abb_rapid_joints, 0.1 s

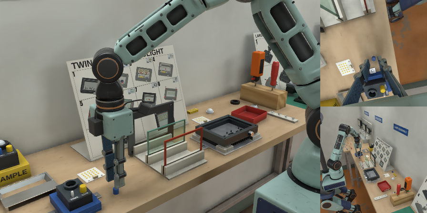R joints -29 29 25 100 -15 55 150, 361 368 50, 0 0 -100, -100 1 0, 28. Torso joints 231. Base. Camera -226 703 483, 73 -59 -35, -63 -77 0
MoveAbsJ [-28.9,29.0,25.0,99.5,-14.6,54.7,150.0], vmax, fine, tool0;
g_MoveTo 27.7;
Set_torso [231.1];
Set_base [0.0,0.0,0.0];

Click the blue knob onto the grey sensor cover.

MoveAbsJ [-29.5,30.3,24.2,100.5,-15.3,52.3,150.5], vmax, fine, tool0;
